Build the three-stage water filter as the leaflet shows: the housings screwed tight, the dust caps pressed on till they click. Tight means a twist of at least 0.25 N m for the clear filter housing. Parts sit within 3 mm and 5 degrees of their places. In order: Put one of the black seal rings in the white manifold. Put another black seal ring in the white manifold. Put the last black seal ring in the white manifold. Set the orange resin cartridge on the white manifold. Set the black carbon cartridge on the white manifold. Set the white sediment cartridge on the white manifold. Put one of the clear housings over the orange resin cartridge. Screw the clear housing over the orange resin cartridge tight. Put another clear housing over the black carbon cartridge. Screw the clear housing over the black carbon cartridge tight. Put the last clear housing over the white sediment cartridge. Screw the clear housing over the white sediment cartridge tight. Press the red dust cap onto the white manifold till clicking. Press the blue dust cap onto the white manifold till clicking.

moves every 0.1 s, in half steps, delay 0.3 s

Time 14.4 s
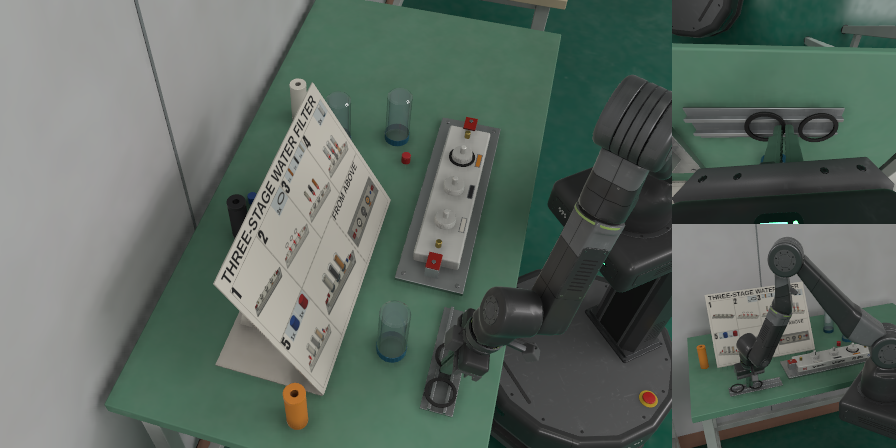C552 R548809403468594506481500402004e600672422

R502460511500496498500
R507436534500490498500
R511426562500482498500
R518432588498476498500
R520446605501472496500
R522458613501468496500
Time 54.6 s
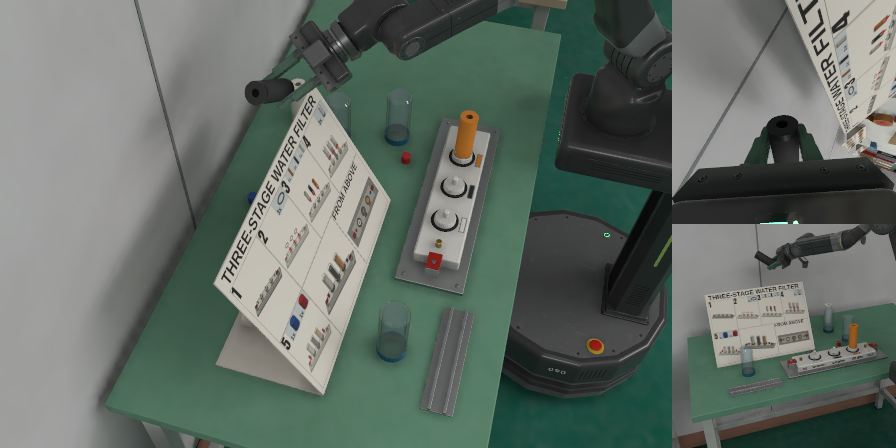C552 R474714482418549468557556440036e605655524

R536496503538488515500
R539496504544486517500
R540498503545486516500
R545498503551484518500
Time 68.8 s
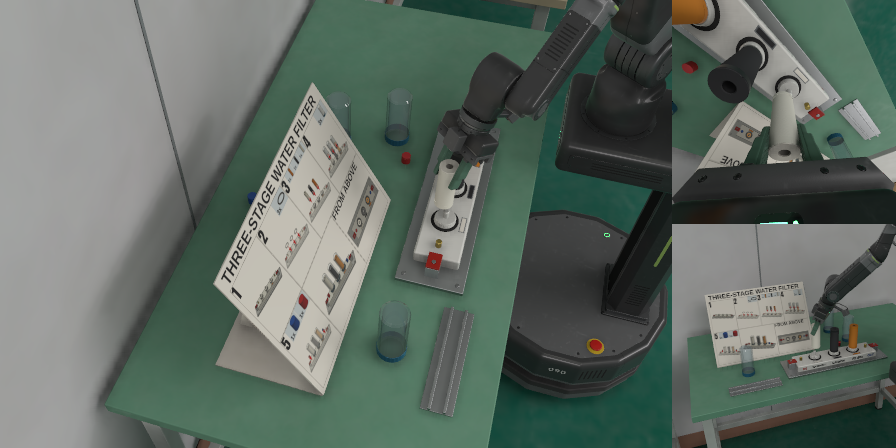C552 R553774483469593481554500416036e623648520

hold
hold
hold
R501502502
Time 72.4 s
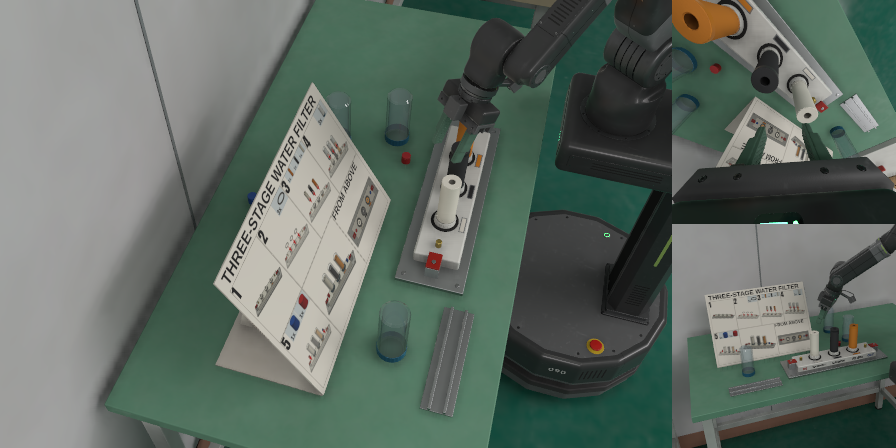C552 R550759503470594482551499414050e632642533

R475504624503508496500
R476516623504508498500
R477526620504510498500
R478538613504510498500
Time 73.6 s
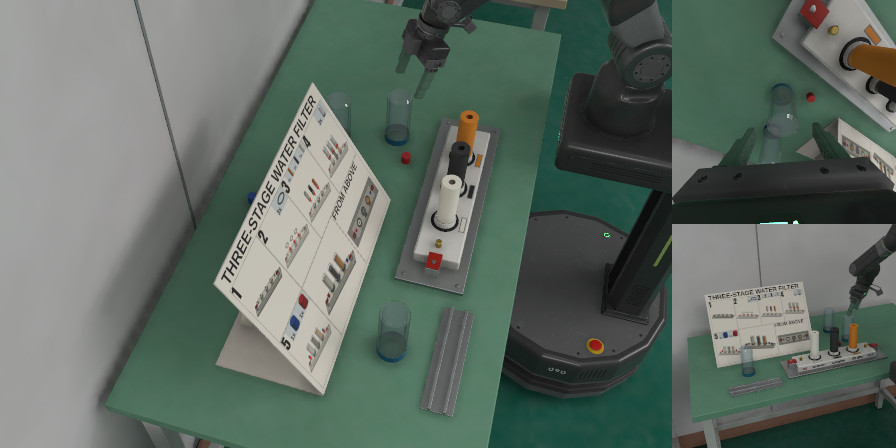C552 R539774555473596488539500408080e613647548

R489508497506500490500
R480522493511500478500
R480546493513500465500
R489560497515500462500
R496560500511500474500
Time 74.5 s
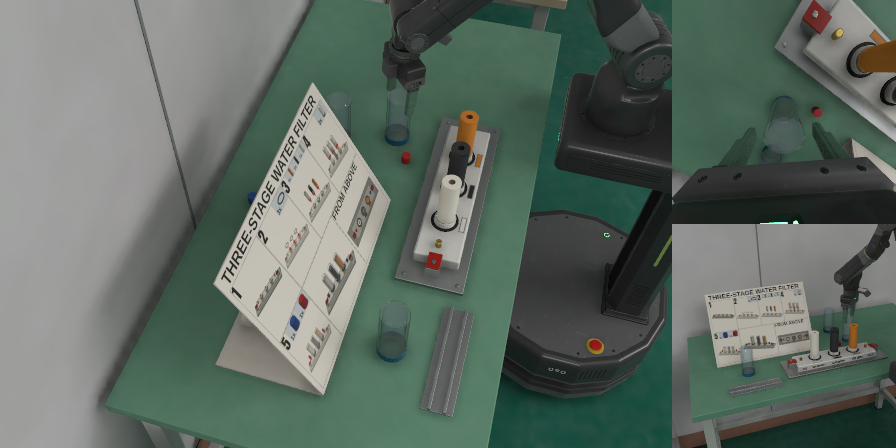C552 R534788554500600500539500408080e593659543

R503498501500500500460
R502498499500500500460
R502498499498500501490
R503498501498500501490
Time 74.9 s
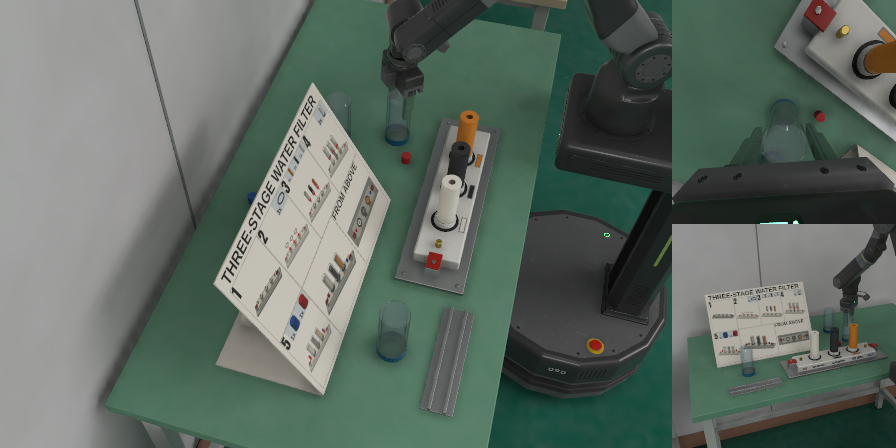C552 R535790554500600500539500408055e593660543

R501498502500500500490
hold
hold
hold
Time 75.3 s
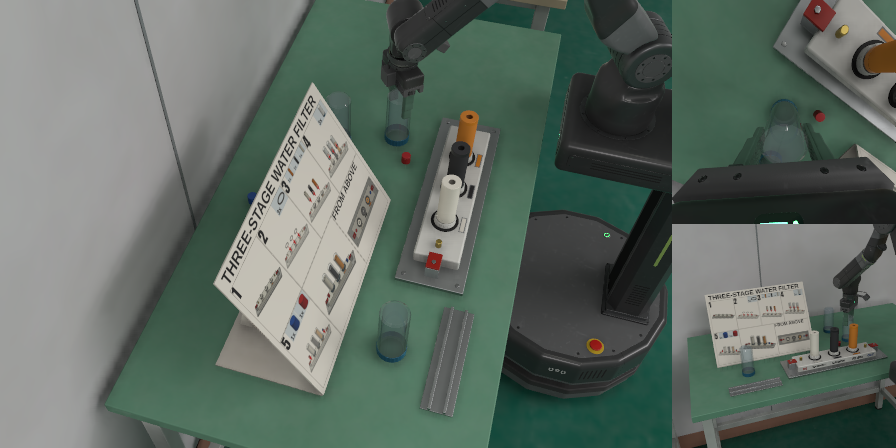C552 R535790554500600500539500408054e593660543

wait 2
R503480501500496500500
R504460500500488500500
R505438497500466500500
R507428496500444500500
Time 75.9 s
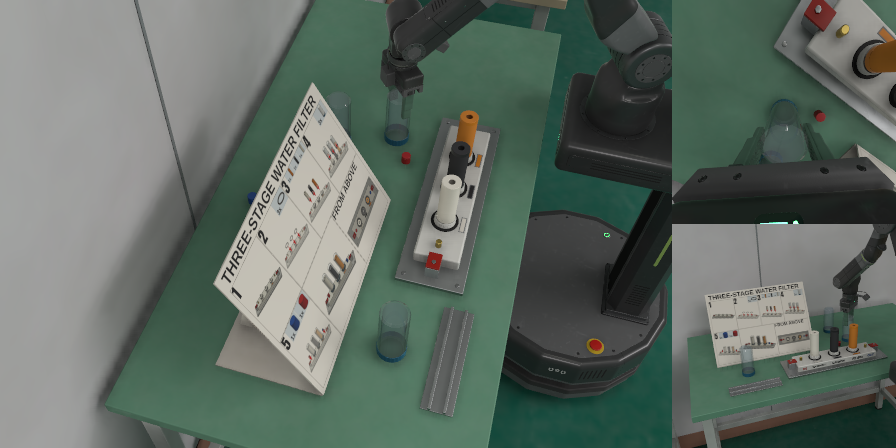C552 R534789554500600500540500408054e593659543

R509426495500432500500
R514430492500426500500
R517436489500426500500
R518440488500426500500
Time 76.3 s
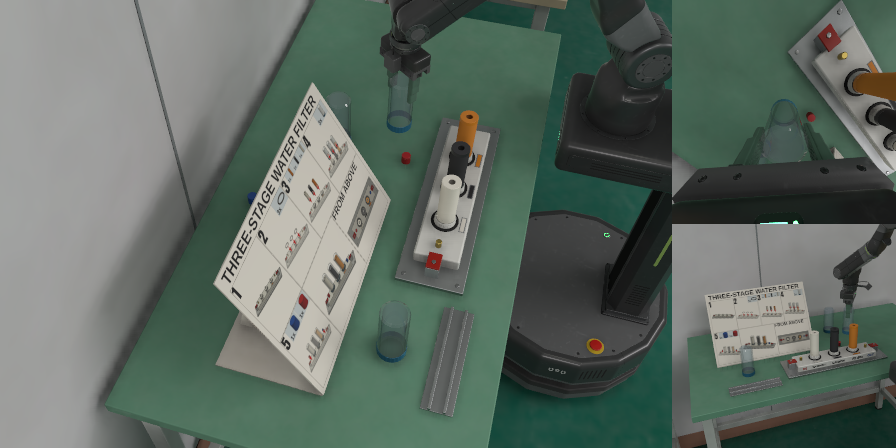C552 R536773553500600500575500434054e603653544

R520446487500426500500
R522448486500426500500
R525450484500426500500
R529452482500426500500
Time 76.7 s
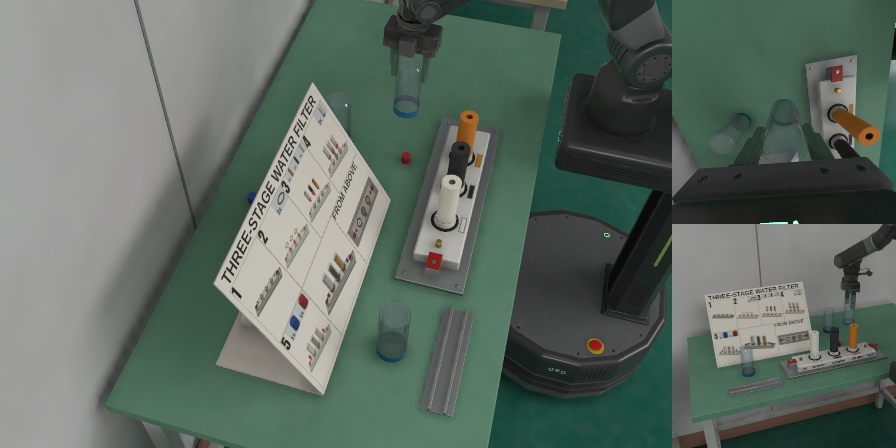C552 R539762550500600500597500476054e613648544

R531456481500426500500
R531460478498426501500
R534462474499424498500
R537464475500424500500
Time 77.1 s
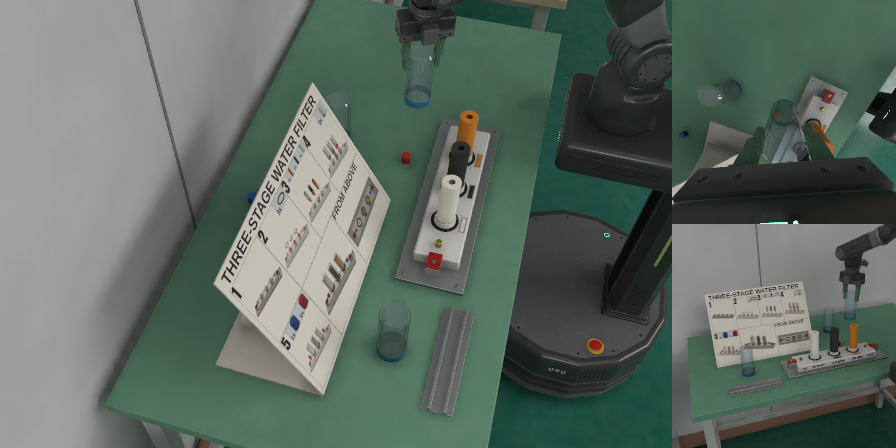C552 R545752547500600500595500531054e623644543

R539468472500426500500
R544472469500426500500
R550478466499426498500
R551484465499426498500
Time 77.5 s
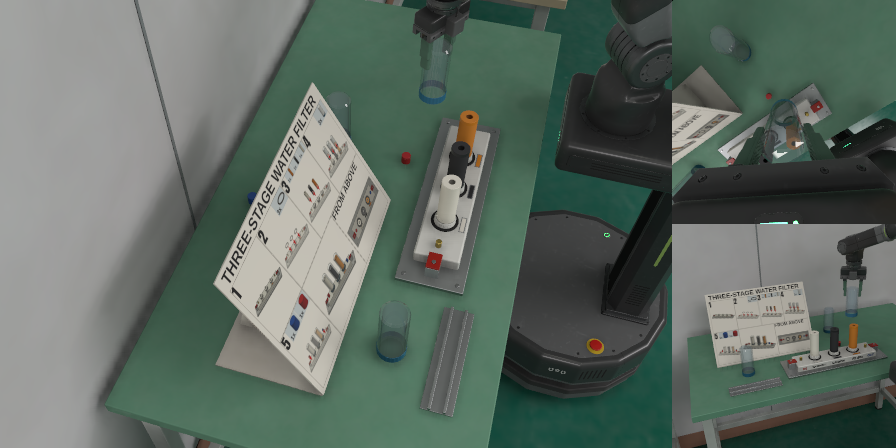C552 R552745541500600500564500577054e633641544

R554494461500430500500
R554504461500434500500
R543514470498448501500
R526520481497466499500
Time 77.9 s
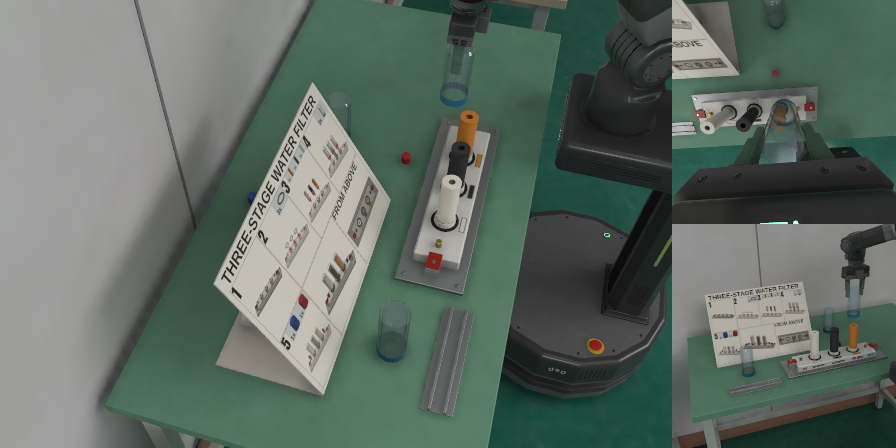C552 R563742533500600501515499599054e643639544

R512514493499484498500
R504504498
hold
hold
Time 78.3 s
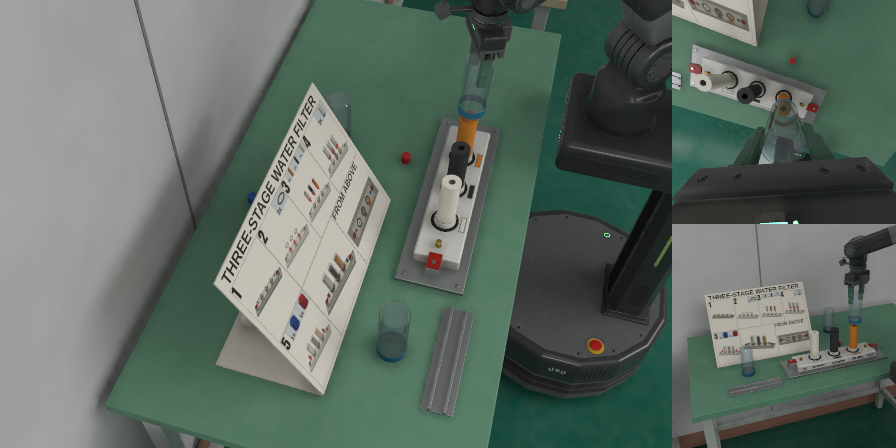C552 R569745528500600500487500599054e647639545

R498510501
R498524501
R500536500
R500544500
R500558500
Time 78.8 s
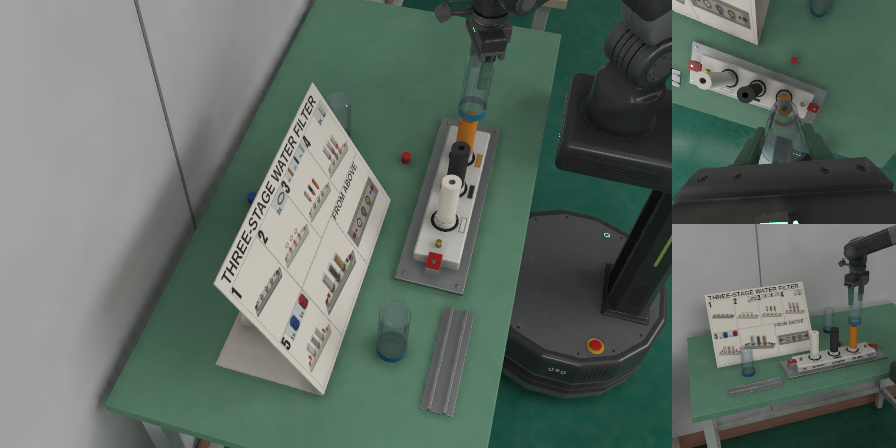C552 R569747528500600500487500599054e645639544

R501570502
R501574502
R501572502
R503558501
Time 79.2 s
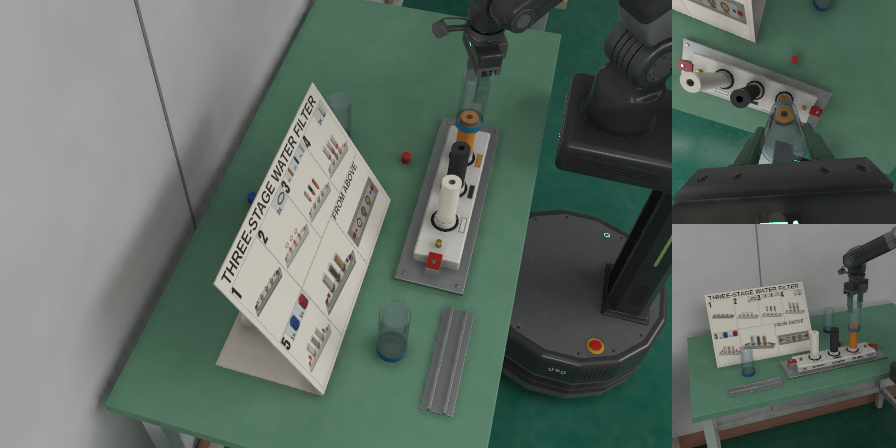C552 R569758528500600500487500599054e637640540

R500540500
R503526501
R501518502
R501512502
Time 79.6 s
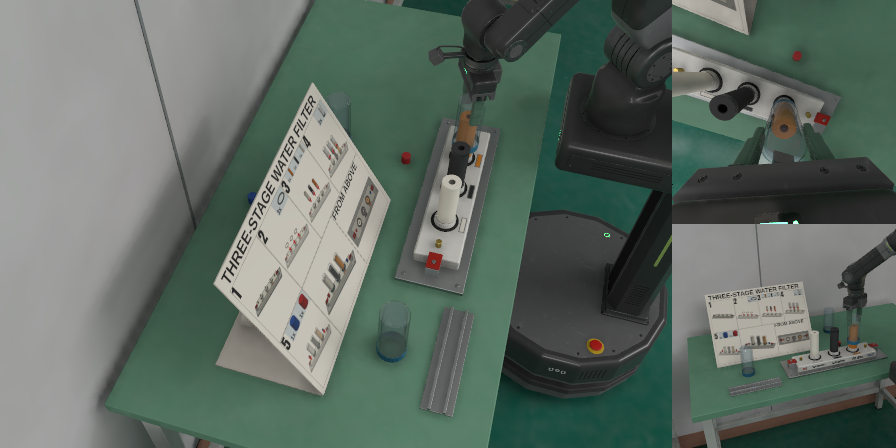C552 R569772528500600500487500599054e627643536

R501510502
R503506501
hold
hold
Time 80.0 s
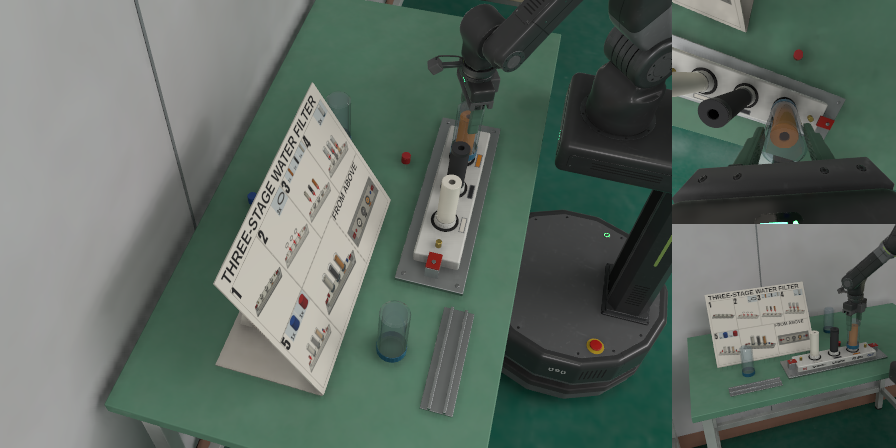C552 R569776528500600500487500599055e624644535

R502502499500528500500
R502502499500560500500
R502502499500590500500
R504502498500608500500
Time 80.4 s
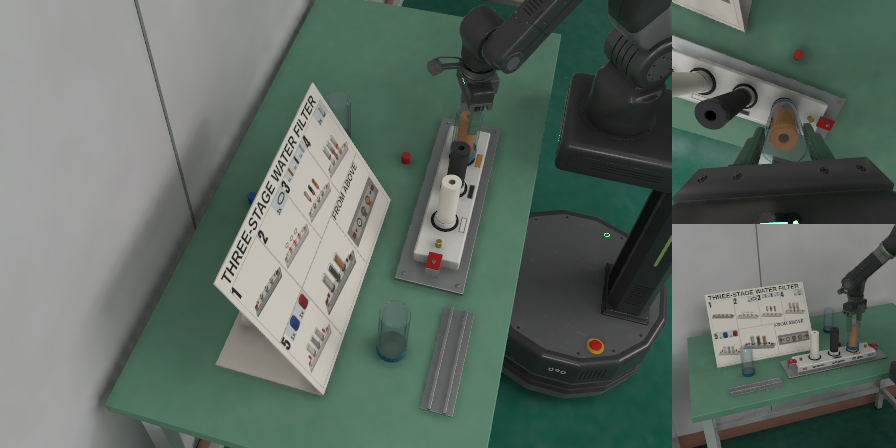C552 R568777528500600500489500599054e624644535

R504502498500618500500
R504502498500620500500
R504502498500618500500
R504502498500618500500
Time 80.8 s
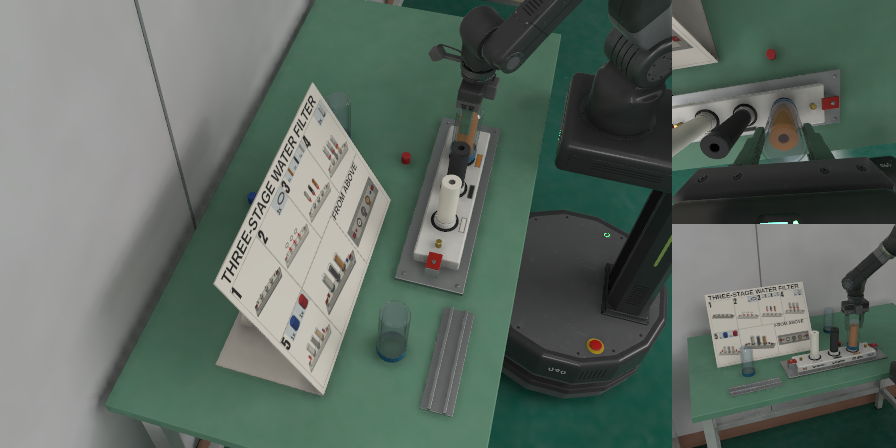C552 R569777529500600500563500577054e624644535

R504502498500620500500
R503502496500620500500
R501502497500618500500
R501502497500618500500
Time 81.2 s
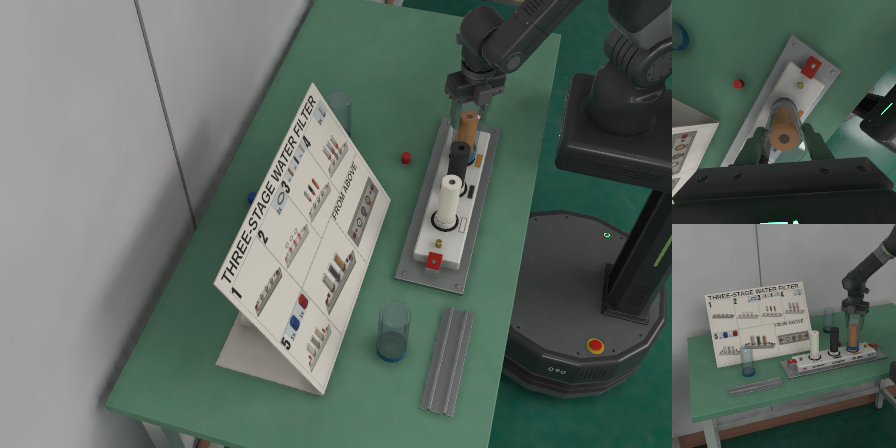C552 R569777529500600500599500512054e624644535

R501502497500620500500
R501502497500620500500
R501502497500618500500
R501502497500618500500
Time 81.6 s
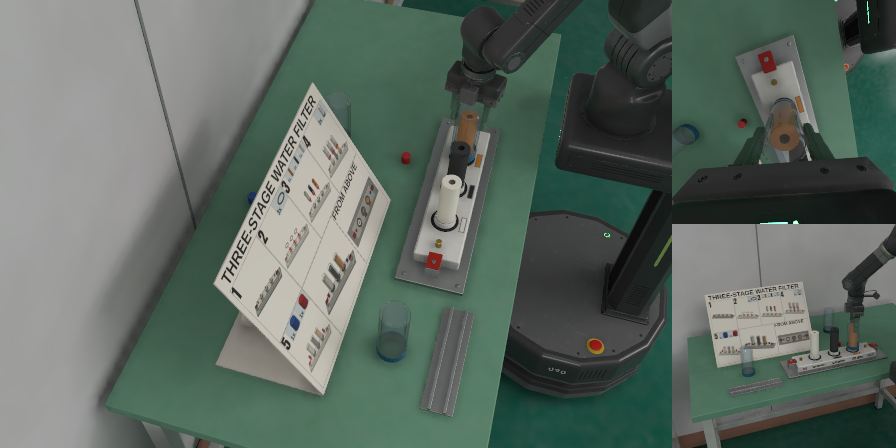C552 R569777529500600500565500424054e624644535

R502502499500620500500
R502502499500620500500
R500502500500618500500
R500502500500618500500
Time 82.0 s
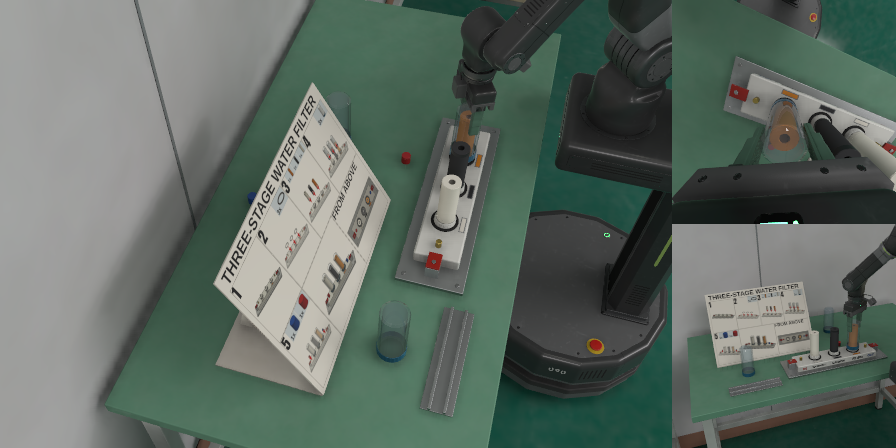C552 R569777528500600500495500400054e624644535

R502502499500620500500
R503502501500620500500
R503502501500618500500
R503502501500618500500
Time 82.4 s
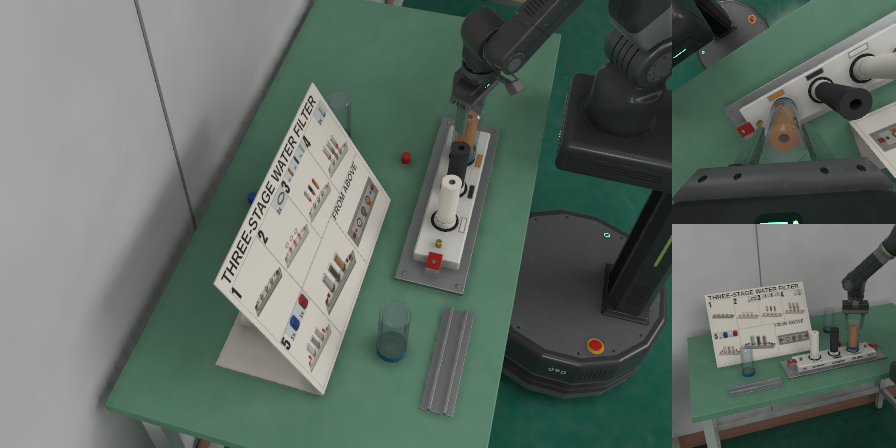C552 R569777528500600500420500440054e624644535

R503502501500620500500
R503502501500616500500
R503502501500600500500
R503500501500578500500
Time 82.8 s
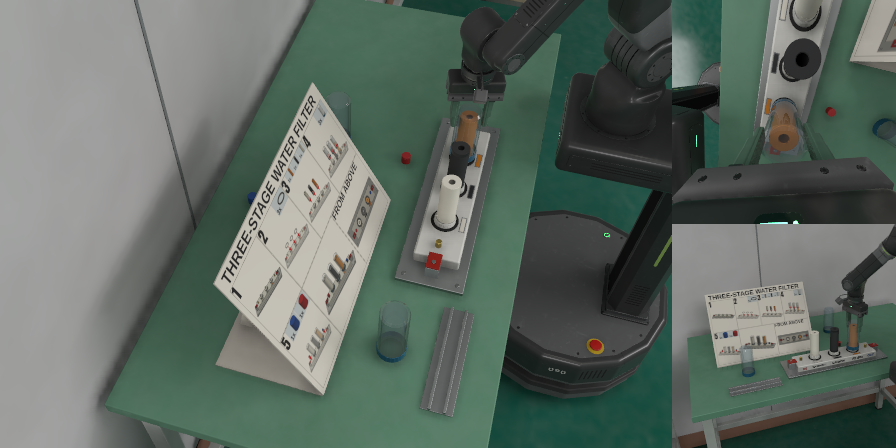C552 R569777528500600500403500522054e624644535

R504500500500544500500
R504500500500516500500
hold
hold
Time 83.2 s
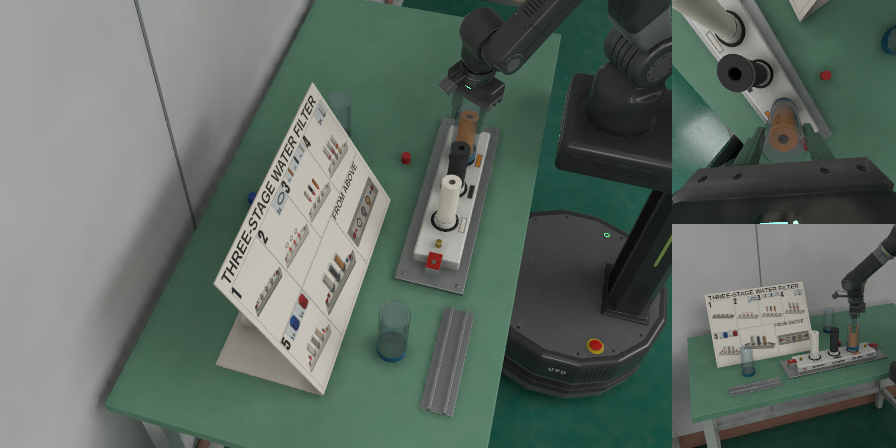C552 R569777528500600500436500577054e624644535

R503498501
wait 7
R503498501500500500513
hold
hold
hold
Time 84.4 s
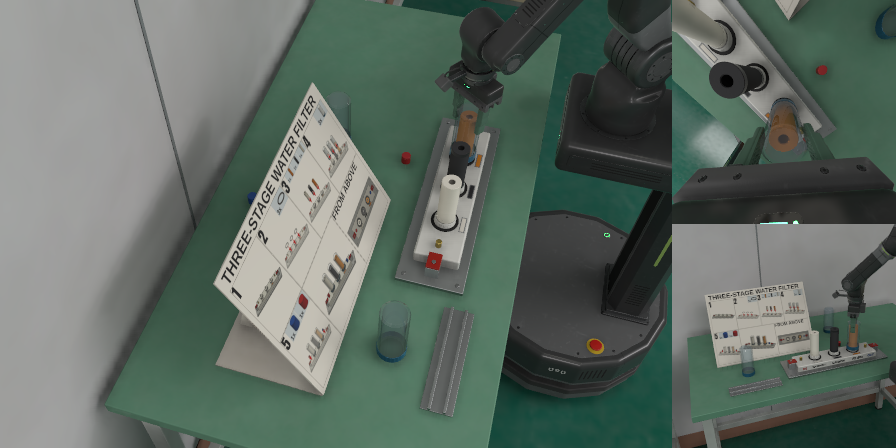C552 R569777528500600500439500579054e624644535

R501500502500494500500
R501502502500470500500
R503502501500442500500
R503500501500416500500
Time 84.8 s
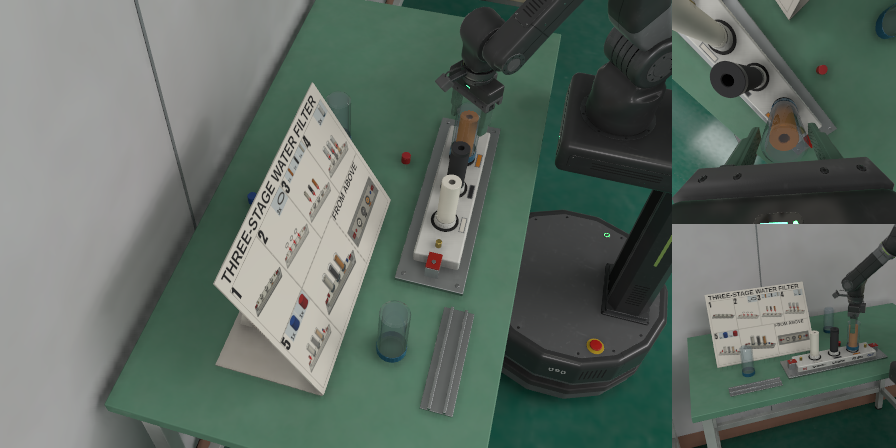C552 R569777528500600500437500578067e624644535

R503500501500398500500
R503500501500390500500
R501500502500390500500
R501498502500390500500
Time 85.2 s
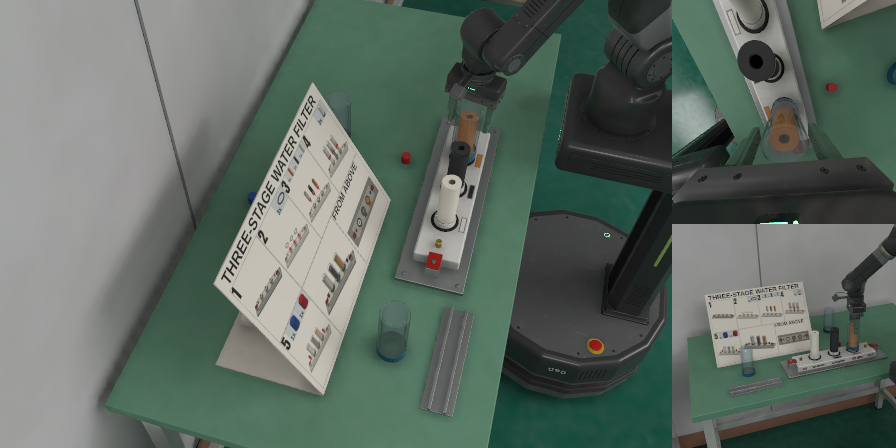C552 R569778528500600500405500531067e624645535

R500498500500390500500
R500498500499388498500
R501500502499388498500
R501500502500390500500
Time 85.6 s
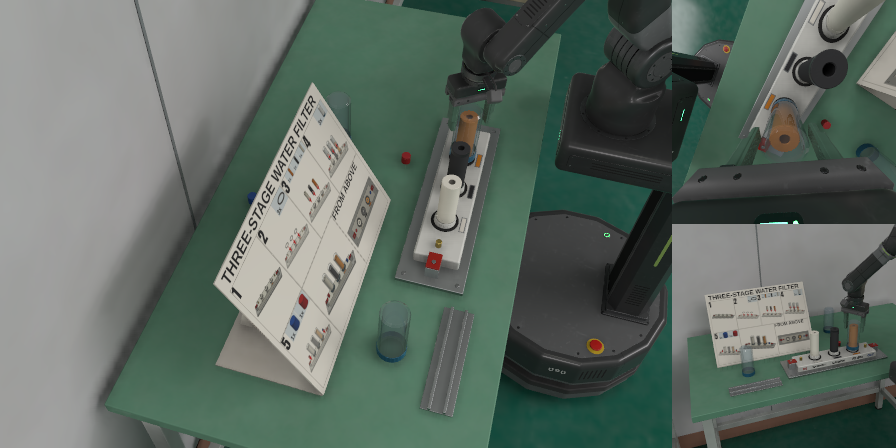C552 R569778528500600500412500452067e624644535

R503500501500390500500
R503498501500390500500
R501498502500390500500
R501500502500388500500
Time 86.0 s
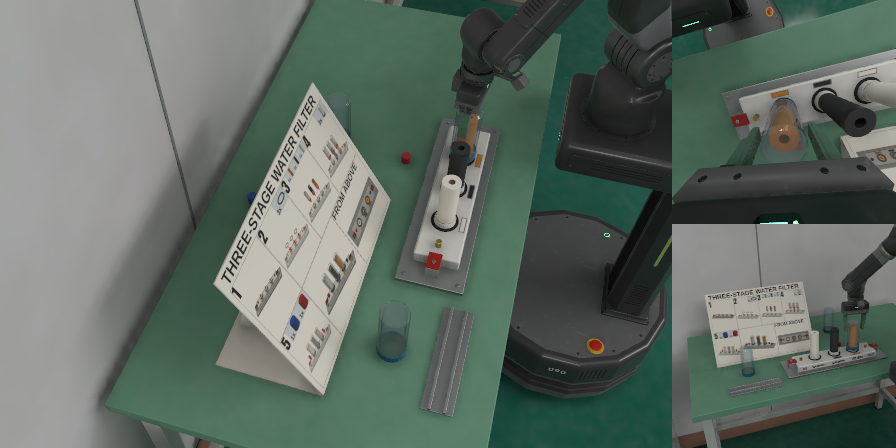C552 R569778528500600500486500401067e624645535

R501500502500388500500
R503500501500390500500
R502498499500390500500
R500498500500388500500
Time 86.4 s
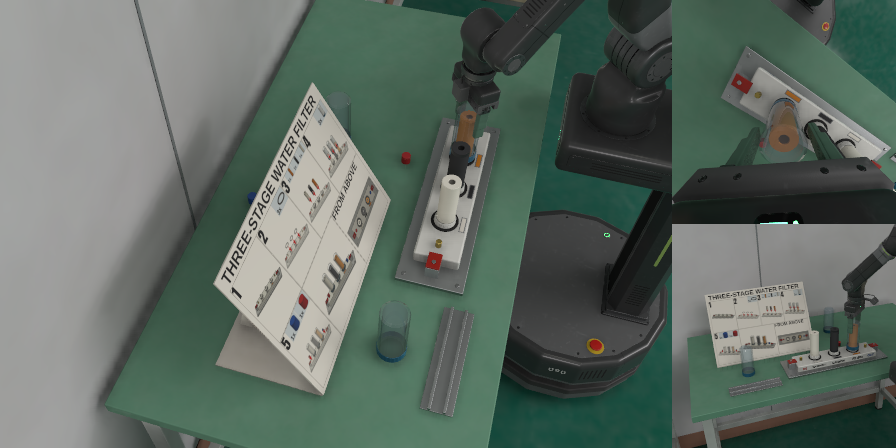C552 R569778528500600500555500417067e624645535

R501498502500388500500
R501500502500390500500
R501500502500394500500
R501500502500410500500
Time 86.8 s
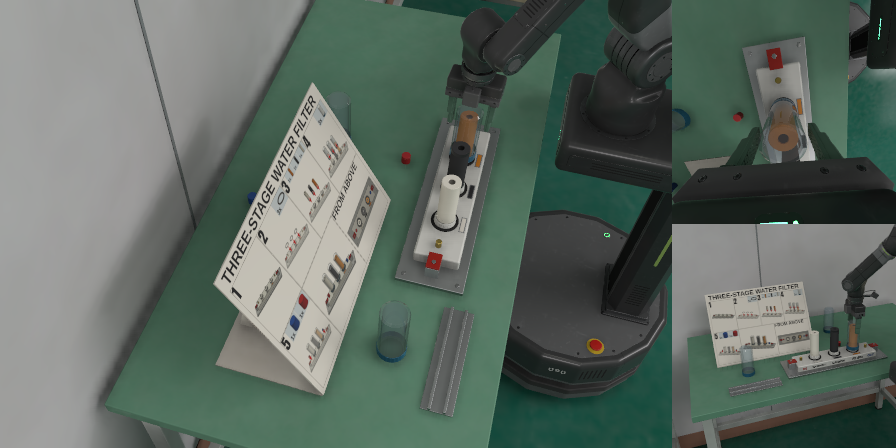C552 R569777528500600500599500484067e624644535

R503500501500432500460
R503498501500462500460
R501498502500488500460
hold
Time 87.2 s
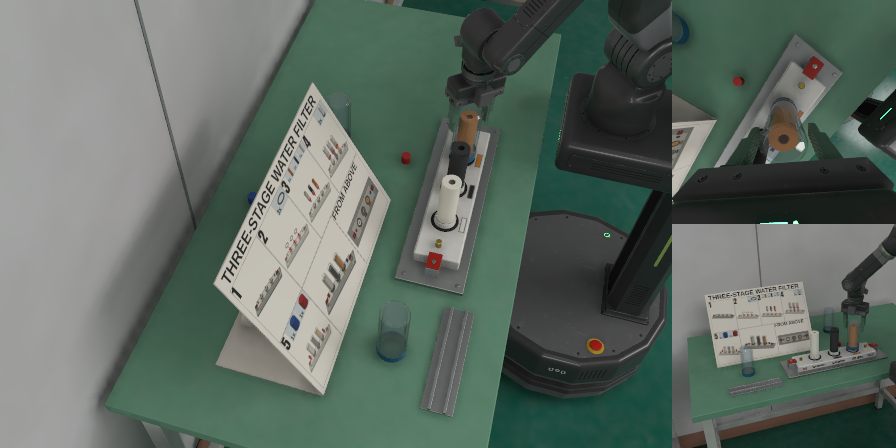C552 R569778528500600500588500548067e624645535

R503500501500500500460
R503500501500500500490
R501500502500506500490
R501500502500530500490
R501500502500560500500
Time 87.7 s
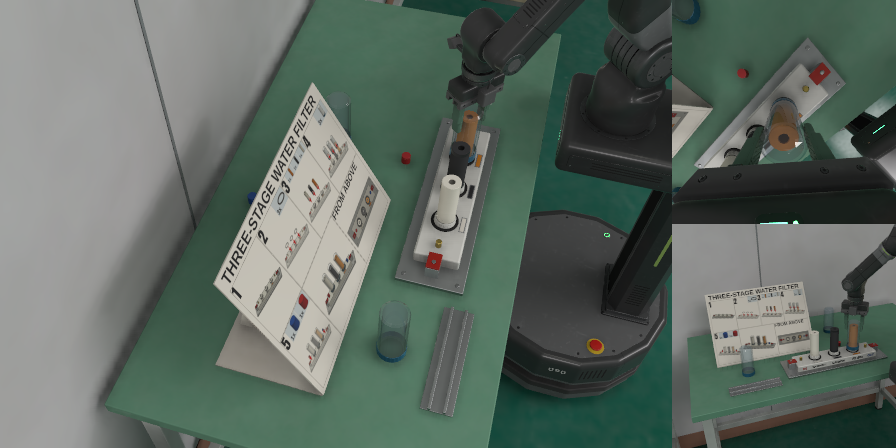C552 R569777528500600500585500553055e624644535

R501500502500586500500
R503500501500602500500
R503500501500610500500
R504500503500610500500
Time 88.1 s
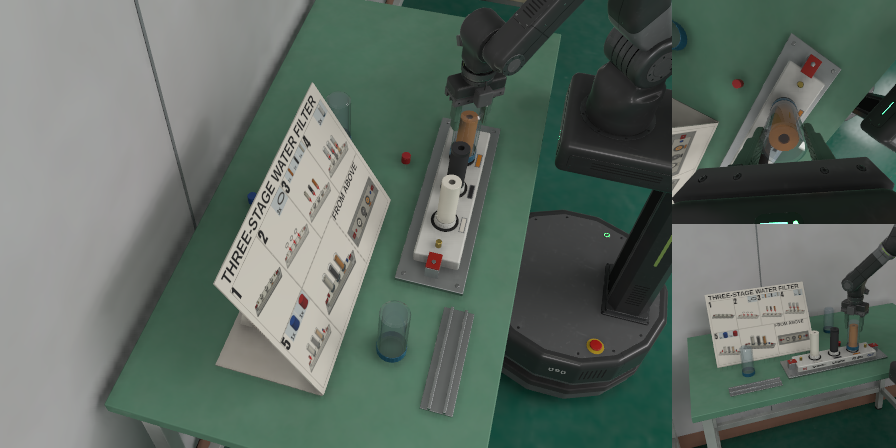C552 R569778528500600500599500516055e624645535

R504500503500610500500
R504500503500612500500
R505500502500612500500
R505500502500610500500
